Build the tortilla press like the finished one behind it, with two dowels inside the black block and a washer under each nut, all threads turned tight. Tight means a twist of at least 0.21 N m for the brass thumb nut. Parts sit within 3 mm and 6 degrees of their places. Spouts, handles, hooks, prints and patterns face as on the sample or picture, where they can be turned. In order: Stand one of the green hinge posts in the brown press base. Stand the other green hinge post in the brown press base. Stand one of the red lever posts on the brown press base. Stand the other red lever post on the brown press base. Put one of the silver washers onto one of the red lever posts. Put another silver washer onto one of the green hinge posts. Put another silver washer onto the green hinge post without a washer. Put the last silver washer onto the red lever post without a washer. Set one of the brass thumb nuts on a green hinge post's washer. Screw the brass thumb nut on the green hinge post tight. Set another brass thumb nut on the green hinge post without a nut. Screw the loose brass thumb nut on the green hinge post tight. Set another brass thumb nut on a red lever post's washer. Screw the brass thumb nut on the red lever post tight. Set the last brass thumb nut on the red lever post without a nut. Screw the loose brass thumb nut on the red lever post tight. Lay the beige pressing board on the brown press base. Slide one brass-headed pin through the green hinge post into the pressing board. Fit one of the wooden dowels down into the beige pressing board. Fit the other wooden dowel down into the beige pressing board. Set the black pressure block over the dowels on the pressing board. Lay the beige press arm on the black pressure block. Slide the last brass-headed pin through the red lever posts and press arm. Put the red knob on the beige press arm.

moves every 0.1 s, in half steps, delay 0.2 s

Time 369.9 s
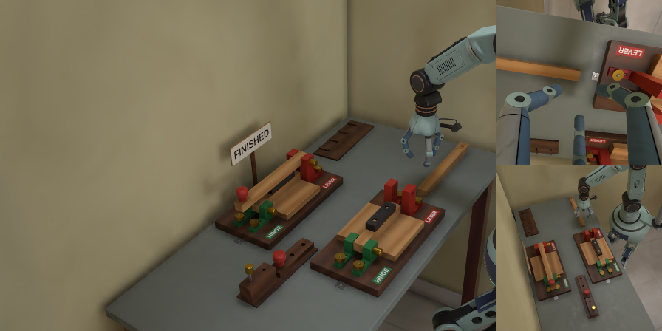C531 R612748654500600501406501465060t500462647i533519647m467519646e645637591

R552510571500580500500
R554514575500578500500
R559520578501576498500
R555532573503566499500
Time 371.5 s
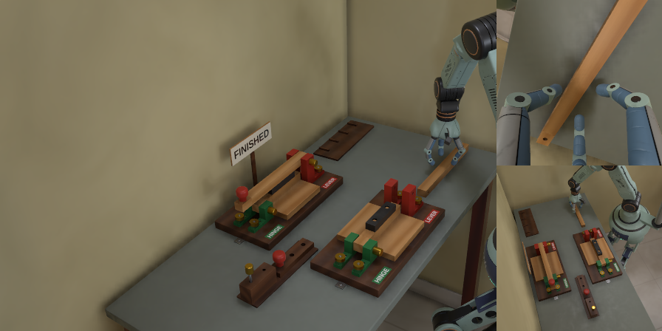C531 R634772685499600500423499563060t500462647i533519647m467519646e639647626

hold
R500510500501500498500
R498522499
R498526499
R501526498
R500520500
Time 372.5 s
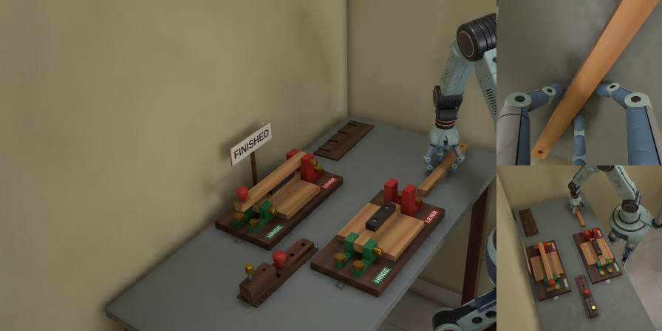C531 R634780684500600500423500563060t500462647i533519647m467519646e637649630

hold
Rt500505500i496498500m504497500
hold
Rt500505500i496498500
Rt500505500i496498500m504498500
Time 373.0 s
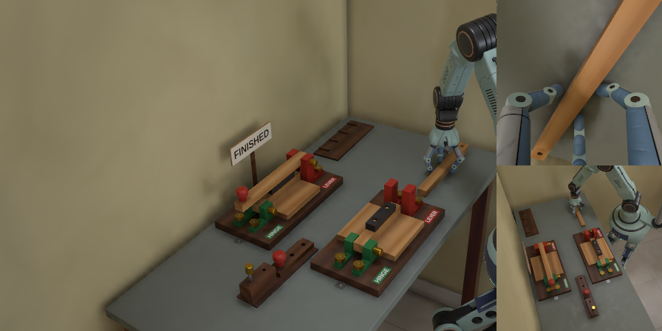C531 R634780684500600500423500563053t500466647i530518647m470518646e637649630

Rt500505500i496497500m504498500
Rt500505500i496497500m504498500
Rt500499500i496497500m504498500
Ri499500500m504498500
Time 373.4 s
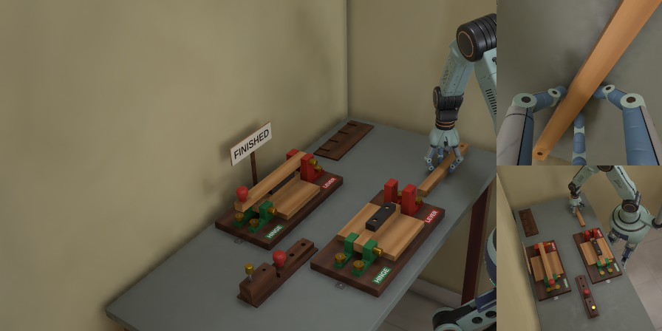C531 R634780684500600500423500563044t500471647i526515647m474515646e637649630

Rt500499500i501500500m504497500
Rm504497500
Rm504497500
Rm504497500
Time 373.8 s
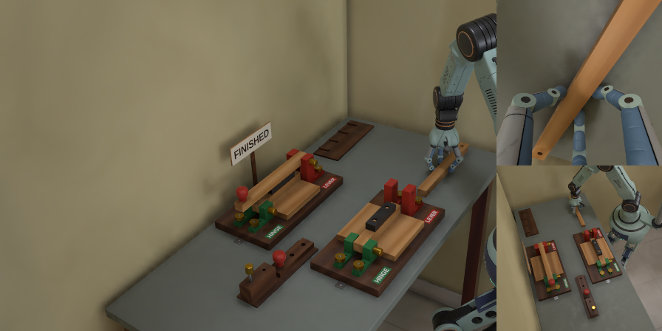C531 R634780684500600500423500563042t500469647i526515647m478513647e637649630

Rt500508498i491495497m507495497
Rt500520492i476487488m521487487
Rt500531485i466480478m532480476
Rt500532482i472481479m529479476
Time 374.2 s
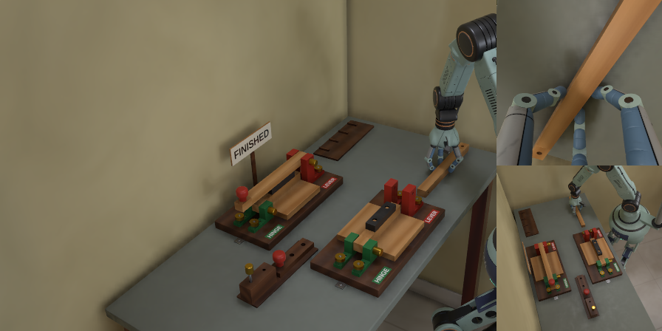C531 R634780684500600500423500563031t500471647i518512644m484512645e637649630

R500490500t500534482i479481483m522480480
R500472500i483482485m518480483
R502454501t500533483i483481485m517479483
R500440500m517478483
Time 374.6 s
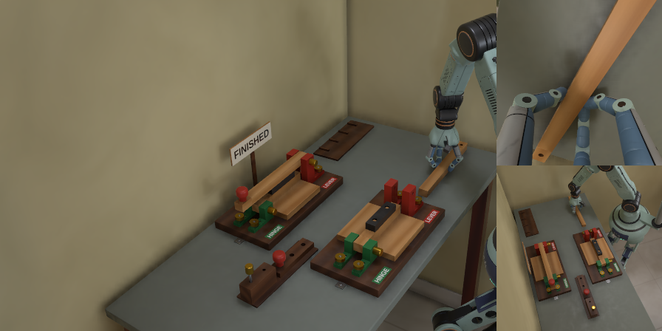C531 R634777684500600501423500563020t500472646i507511640m495512640e638648628

R500430500
R500426500500500500500i483480484
R500426500
R500432500i484479484m516477482
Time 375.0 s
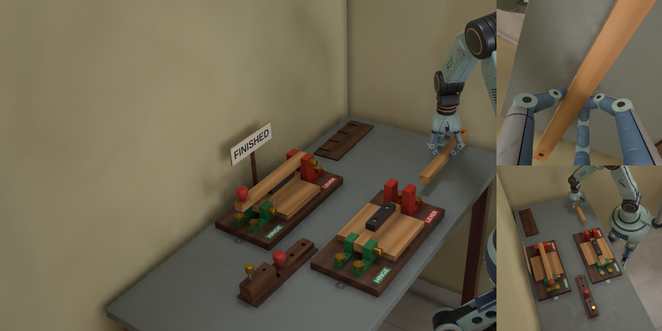C531 R634762684500600501423499563020t500472646i507511640m496511641e640643619

R486450496500490500500
R463476488498474499500
R445492479497458498500
R433496471497448498500
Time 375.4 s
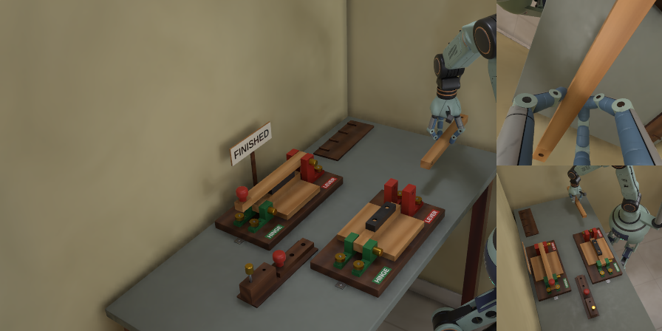C531 R631752683500600501417500556020t500471646i507511640m496511641e641641612

R424494463497440501500m515476483
R420492458497436501500
R418492450496432500500i485479485
R415490444496426500500
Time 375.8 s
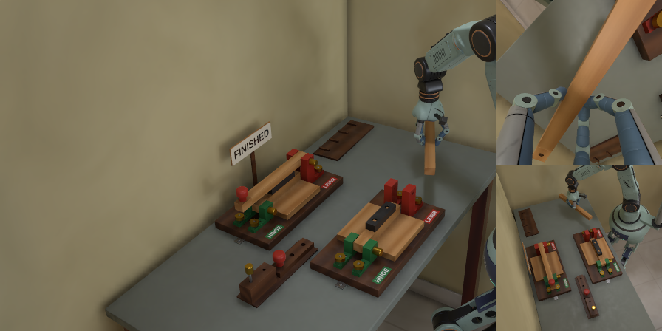C531 R614751675502600499401502515019t500471646i507511640m495511641e638641608

R413488435494422501500
R416488427494420501500
R418486420494418501500t500534482i486478485m514476483
R422484415493418503500
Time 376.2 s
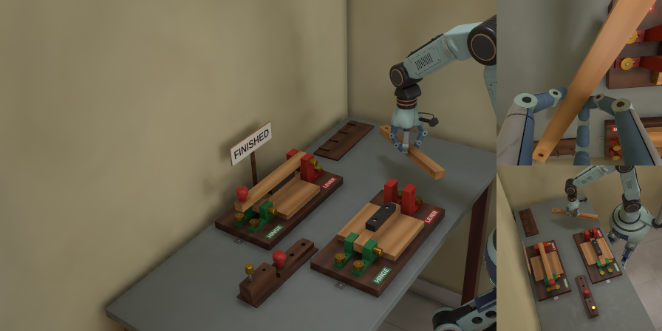C531 R596748661504600497410502457019t500471646i507511641m496511641e636640602

R428484409493416503500
R432482405495414504500i487478485m513476484
R439480402495416504500
R447480400493416503500
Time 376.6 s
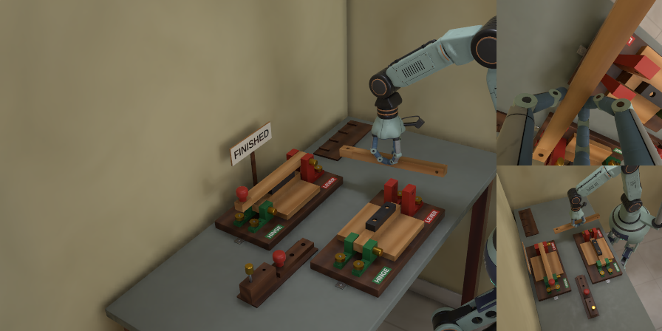C531 R580745641505600497453499412019t500471646i507511641m495511641e636640596

R455480403493420503500
R464478404493424503500i488478486m512475485
R470478405495426504500
R477478410495430504500
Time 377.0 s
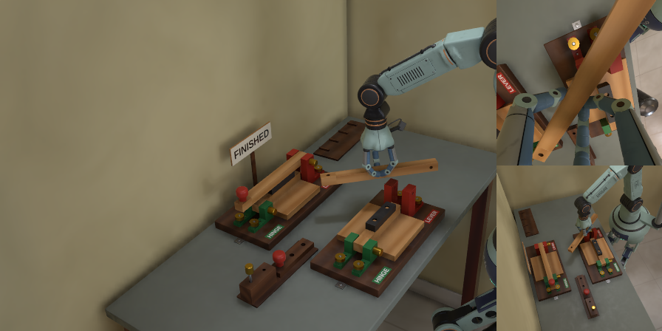C531 R570740619506600497514496401019t500471646i507511641m495511641e638639592

R483480415493436503500
R487482423496442502500
R492482434496448502500i489477486m511475485
R495482440496454502500
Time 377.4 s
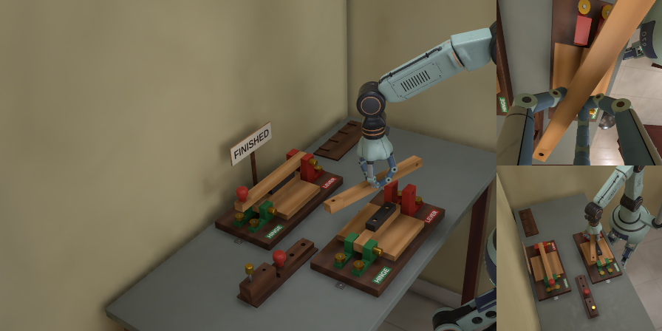C531 R566736600505600497560495420019t500471646i507511641m496511641e640638589

R498498458496468502500
R499524483i489477487m510474486
R499538497
R500536500
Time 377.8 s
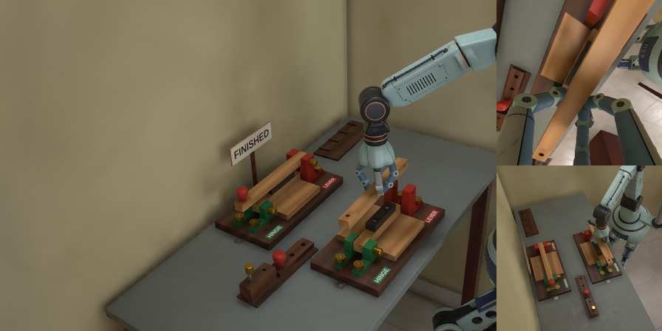C531 R565736591505600497577494437019t500471646i507510641m496511641e641638589

R502524501500500500500
R500512500t500535481i490477487m509474486
R500504500
hold
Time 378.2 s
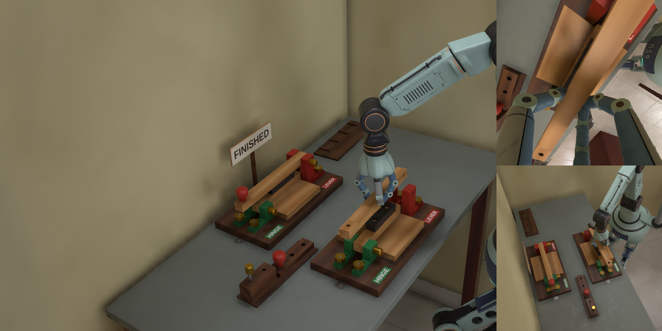C531 R565742591505600497577494437019t500471646i507510641m496510641e638638589

hold
Ri491477487m508474486
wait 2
R499500502498502499500
R497500501498504496500i492477488m507473487
R497500501498504496500
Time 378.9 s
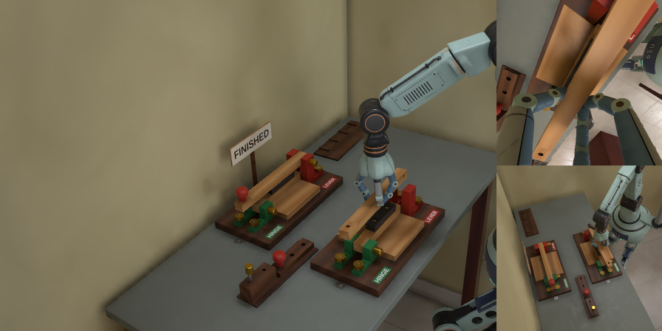C531 R565742591505600496577494437019t500470646i507510641m495510641e638639589

R500502500498502496500
R500506500496500495500
R499508502494500494500
R499510502493500493500i493476488m506474487
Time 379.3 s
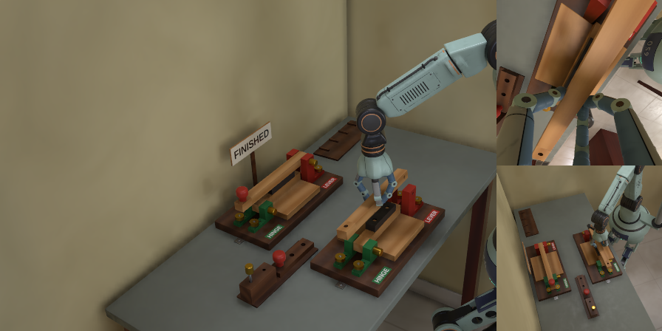C531 R565743591508600494576490435019t500470646i507510641m495510642e635639589

R499508502494500491500
R497510501
R500512500
R500508500501500503500
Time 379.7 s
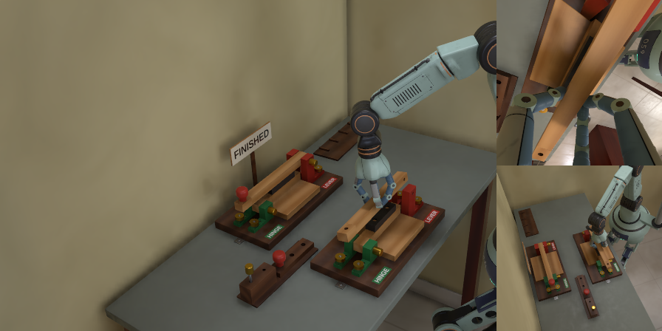C531 R565745591514599490575483436019t500470646i507509641m495510642e631641590

R499502502503500507500
R501504498510500514500
R505506496516500520500
R508510495516500520500
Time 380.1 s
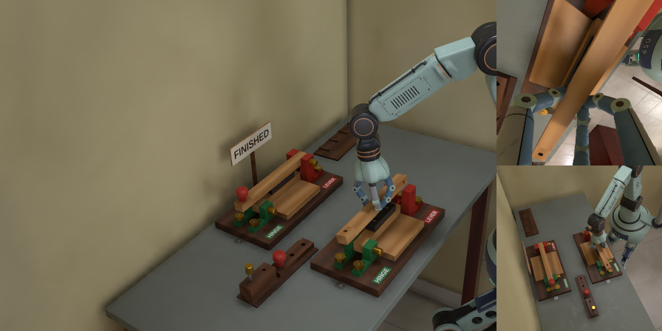C531 R565747591510599491575487436019t500470646i507509641m495509642e633640590

R505514496514500516500
R502518497
R501520498
R502520501
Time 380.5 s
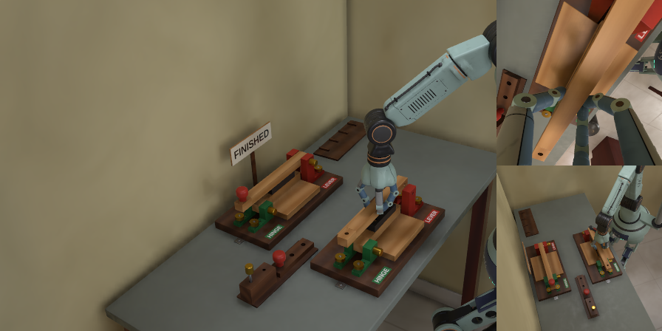C531 R565750590497600502576503435019t500470646i507509641m495509642e638638589

R500518500
R500512500
hold
hold
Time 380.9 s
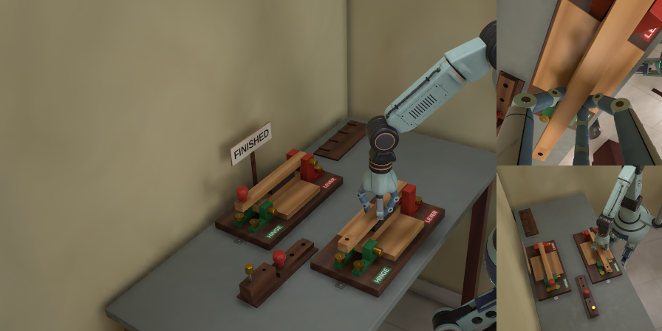C531 R566754590497600502576503435019t500470646i507509641m495509641e636639589

Rt500520492i496487495m506489494
Rt500501500i499500500m501500500
Rt500498500i502501500m498501500
Rt500496500i504502500m496502500
Rt500492500i514506502m484506502
Rt500492500i520507504m478508504
Rt500498500i516505504m481505504
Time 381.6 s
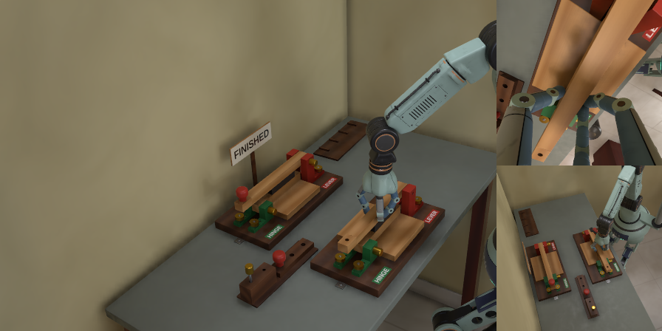C531 R566754590497600502576503435026t500466647i510511641m493512642e636639589

Rt500504500i509502503
R500492500t500506500i504501502
R500480500i502500501
R500464500
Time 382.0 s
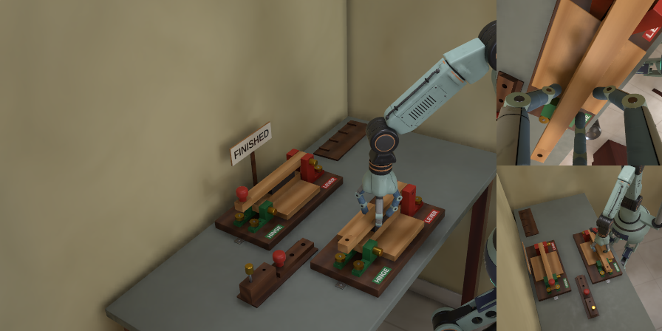C531 R566754590498600502576503435052t500463647i528517646m472517646e636639589

R500450500
R500448500
R500452500
R500466500
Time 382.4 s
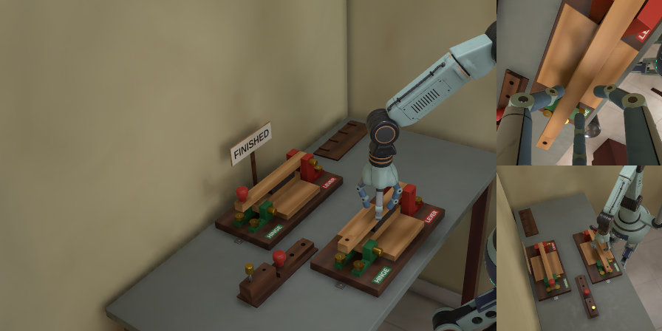C531 R566746590497600502576503435051t500466647i529517646m471517646e642637589

R500484500
hold
R500500500
hold
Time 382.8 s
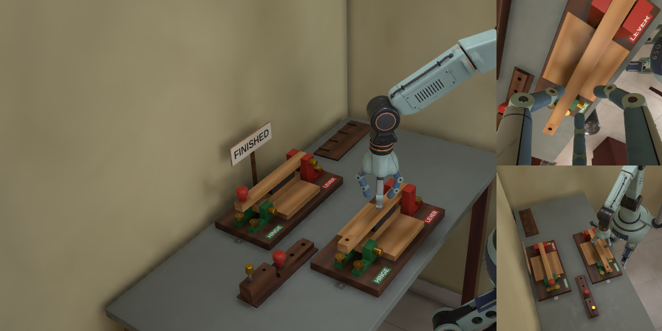C531 R566740590497600502576503435051t500466647i529517646m471517646e644637589

B500501500
B501503499
B503506497
B504510495
B505513494
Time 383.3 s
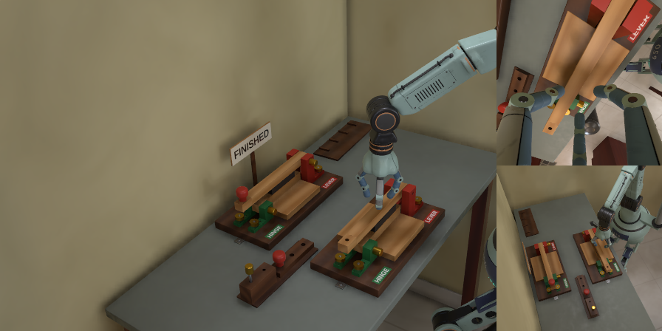C531 R565739590497600502576503435051t500466647i529517646m471517646e643637587

B506516493
B508519492
R498500499 B509522490
B510524489
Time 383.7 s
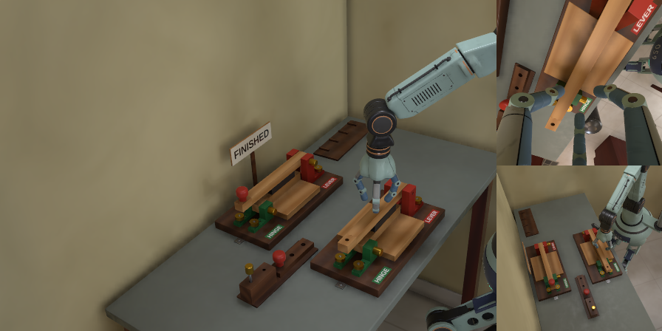C531 R562739585497600502574503433051t500466647i529517646m471517646e640637581

B511526488
B512529487
B513532486
B514534485
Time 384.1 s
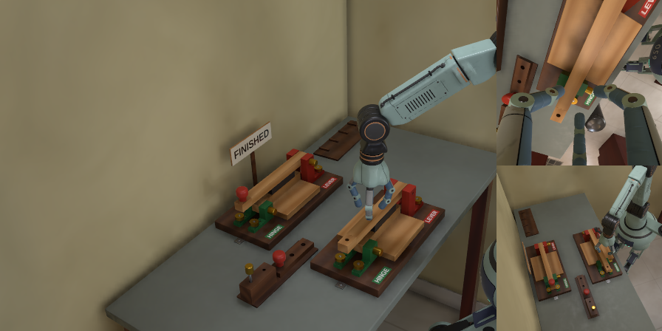C531 R556739577498600502572503430051t500466647i529517646m471517646e634637570

B514535484
B514535484
B515536484
B516537483
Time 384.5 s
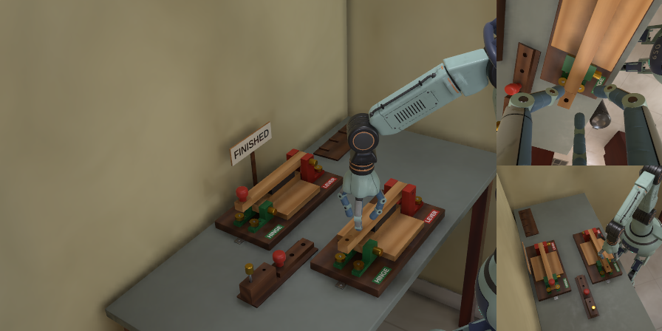C531 R548740567498600502568503427051t500466647i529517646m471517646e626637557

B516538483
B516539483
B516539483
B516537483
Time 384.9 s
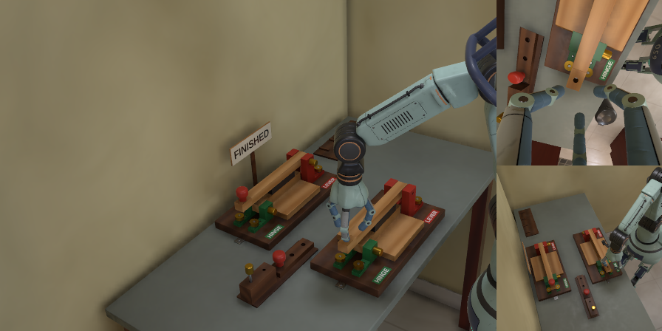C531 R539739556498600502564503423051t500466647i529517646m471517646e616637542

B515536483
B515536484
B515535484
B514535485
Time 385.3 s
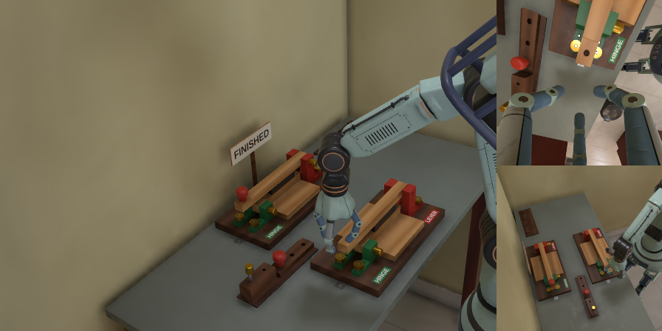C531 R529740547498600502560503420051t500466647i529517646m471517646e605637528

B513533485
B512530487
B512528487
B511526488
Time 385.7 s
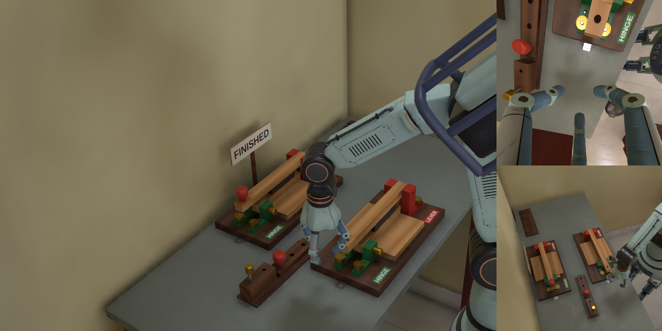C531 R520739538498600503557503418051t500466647i529517646m471517646e595637516

B509523490
B508520491
B507517492
B506515493
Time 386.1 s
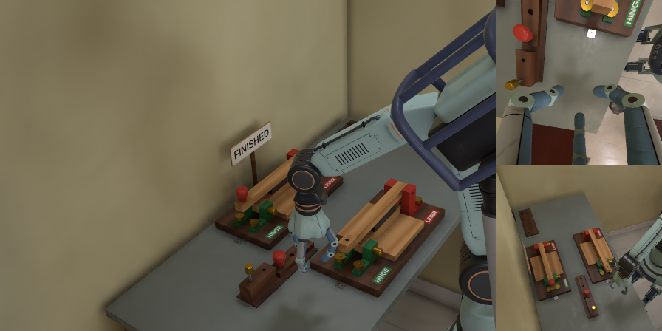C531 R514739532498600503554503416051t500466647i529517646m471517646e588637508

B505512495
B504508496
B502505498
hold
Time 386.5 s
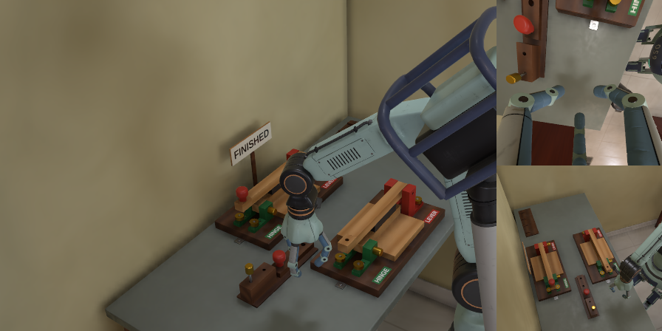C531 R510740530498600503552503415051t500466647i529517646m471517646e584637504

hold
hold
hold
hold
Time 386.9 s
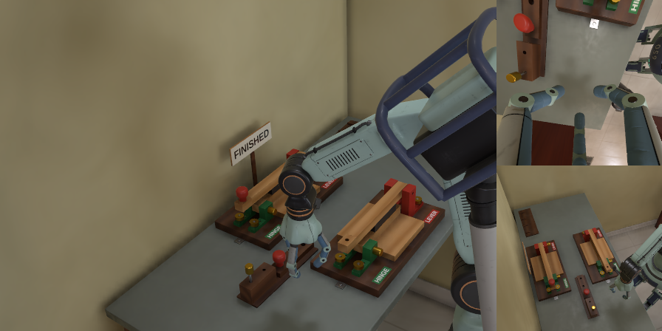C531 R510739529498600503552503415051t500466647i529517646m471517646e584637504

hold
R490484508500502500500t500505500i496498500m503497501
R475474517497508501500
R456490529491524499500t500505500i496497500m504497500
R440510542484542499500t500505500i496497500m505497500
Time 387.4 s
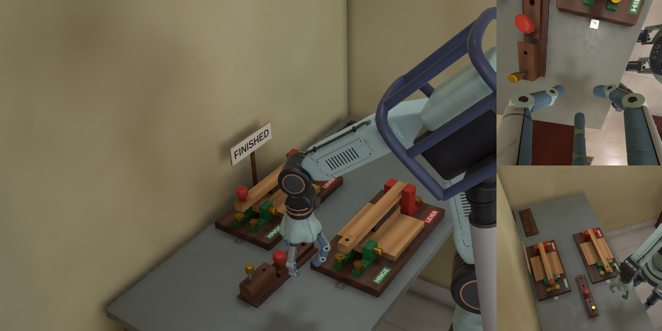C531 R508737531498600502551503414047t500469647i527516647m472516647e582637504

R430522550477558502500t500501500i499499500m502499500
R426526553475568506500t500508497i490494496m511494496
R430524550477568507500t500501500i499500500m502499500
R434524548477562509500t500507498i492495497m509495497
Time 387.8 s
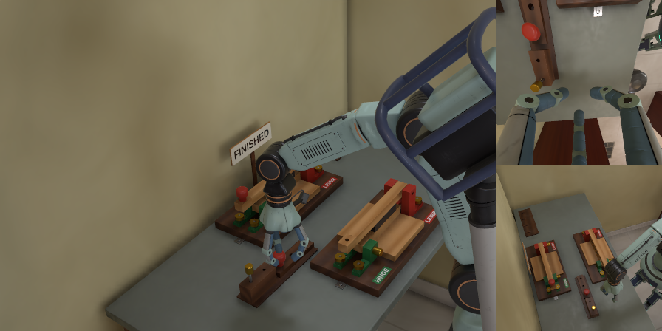C531 R494739539496599489518490402038t500473647i524513646m477513647e566644513

R444524540484550511500t500498501i502501501m499501501
R455526533490536508500t500498501i502501501m497502501
R471528519495518504500
R484532511498508503500
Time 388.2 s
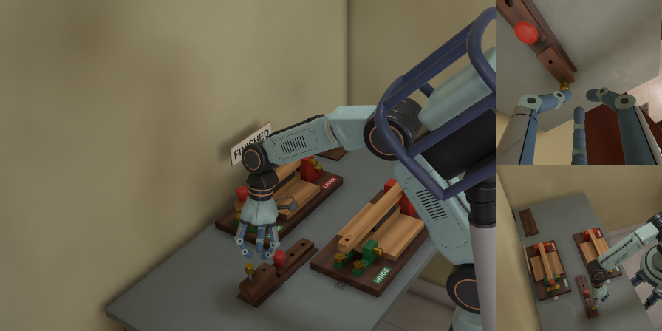C531 R480745549484596478477475406027t500477646i519510645m483510645e557650521

R495522504i501501501
R500510500
hold
hold
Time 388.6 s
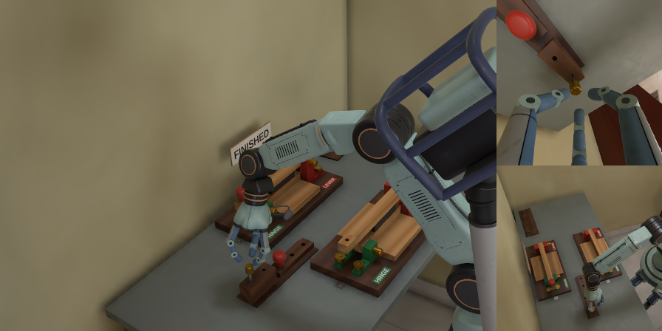C531 R477750551481596477472473408033t500475647i521512646m479512646e555652523

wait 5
R501500503
hold
hold
hold
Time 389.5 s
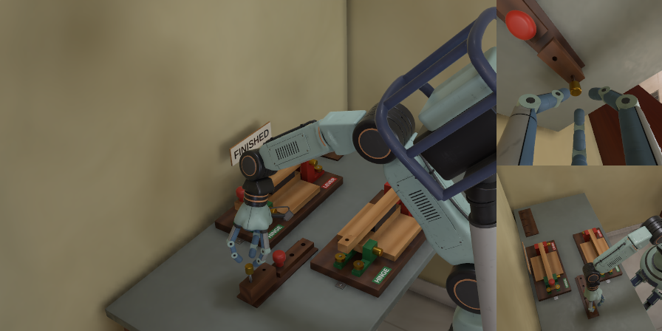C531 R477750551481596478472473408034t500475647i522513647m479512646e555652523

R496512500
R493522500
R494528501
R499528502503500499500
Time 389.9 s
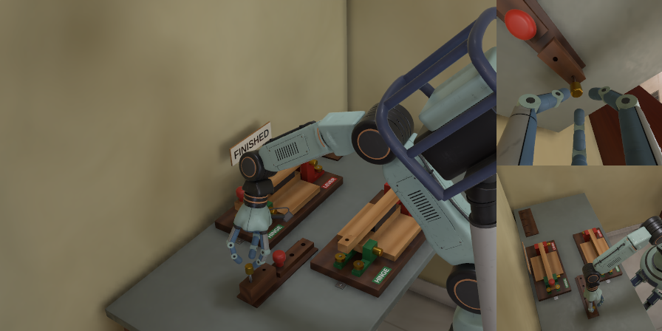C531 R476752551481596477472473408034t500475647i522513647m479512646e553653524

R500524500
R500516500500500500500
R500508500
hold
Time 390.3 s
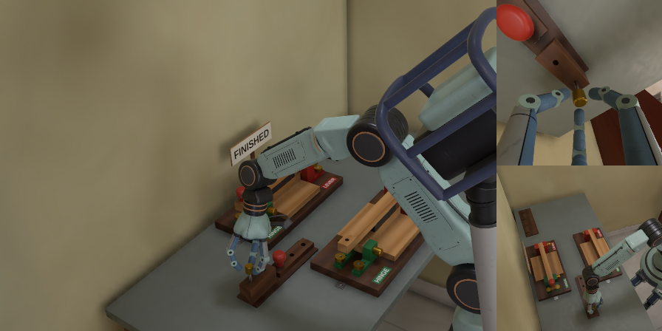C531 R476758551481596478472474408034t500475647i522513647m479512646e552655525

hold
Rt500505500i495497500m504498500
hold
Rt500505500i495497500m504498500
Rt500505500i495497500m504498500
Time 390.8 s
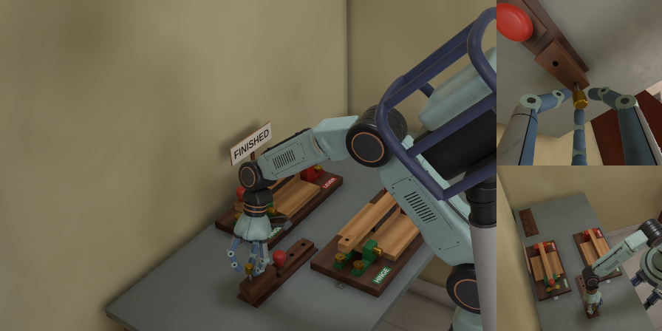C531 R476758551481596478472473408027t500479647i519511647m481511646e551655525

Rt500505500i495497500m504498500
Rt500505500i495497500m504497500
Rt500500499i499500499m502499500
R500502500t500510495i487492492m512493493
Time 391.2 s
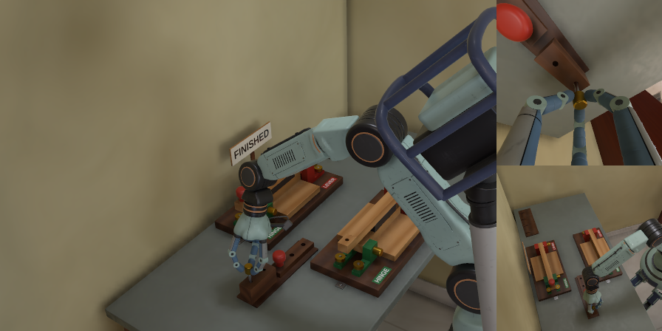C531 R476758551481596478472473408019t500483647i515509648m484509647e551655525

Rt500520489i475485483m523486484
Rt500523487i472484479m527485480
R500498500t500518490i477487484m521488486
R500486500t500517491i477486485
R500470500
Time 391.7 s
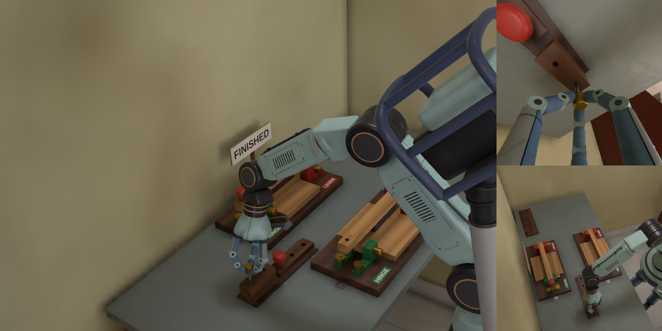C531 R476758551481596478472474408015t500485646i513508646m486508646e551655525

R500460500
R500454500t500518490i476485483m523487485
R499452502t500521488i473484480m526486482
R500450500t500523486i470482477m528484479
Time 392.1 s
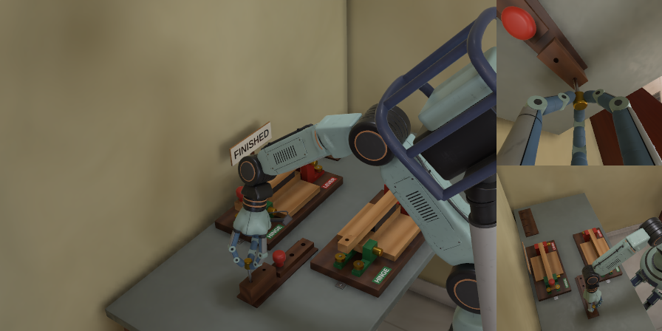C531 R476751551481596478472474408016t500485646i514508646m486508646e554653524

R498440499t500524485i469481475m529483477
R502428501m529484478
R515412507
R531404510501506498500
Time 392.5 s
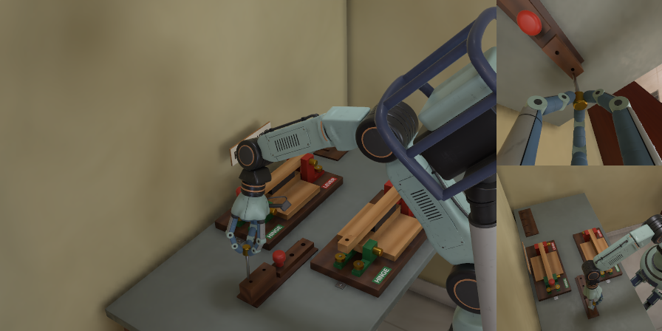C531 R476739551481596478472474408015t500485646i514508646m486508645e558650521

R557420515504522493500
R577452521508542488500
R591484525510558480500
R599504527511570476500
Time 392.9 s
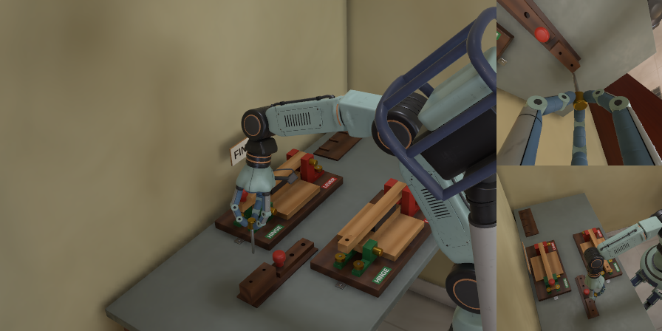C531 R486721554482597483460477411015t500485645i514508646m487508645e568643516

R597514526507578474500
R588516525504580472500
R579516524500578469500
R577516525498578470500
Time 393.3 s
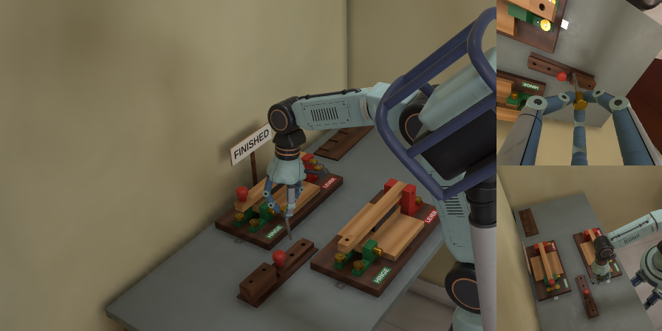C531 R507722560493600496417492445015t500485645i514508646m487508645e577639511

R572516525494578472500
R570514523488578474500
R569514522485578476500
R568514524482578477500
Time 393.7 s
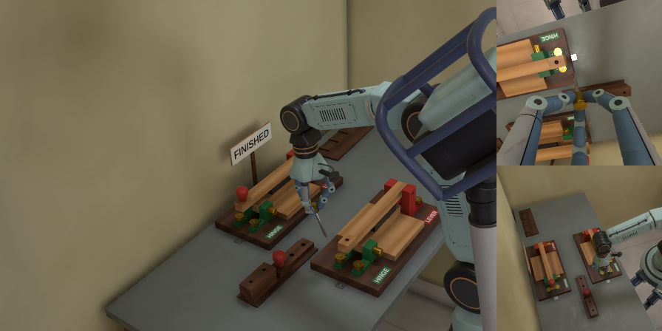C531 R524725566510599491401511501015t500485645i514508646m487508645e576640514

R566512523479578482500
R566512523478578486500
R569512522475578487500
R567512521473576490500
